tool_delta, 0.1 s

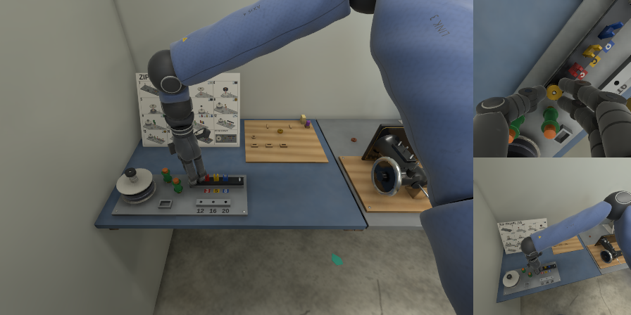R -152 532 487, 0 100 0, 57 0 -82, 16, tips 0 -20 177, 15 19 178, -15 19 179. Base. Head -5 43. Camera 593, 0 68 73, 100 0 0

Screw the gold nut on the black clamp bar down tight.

R500500500501500515492t500505498i500496500m500495498 B500500500 E500501
